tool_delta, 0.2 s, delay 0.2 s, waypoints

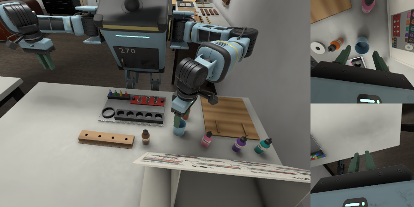R -483 374 602, 0 100 -1, -99 0 15, 19. L 111 451 366, 0 100 -1, -59 -1 -81, 66. Base. Camera 543, 1 71 70, 100 -2 0

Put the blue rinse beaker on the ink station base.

R500500500501500500500 L498499532 B500500500
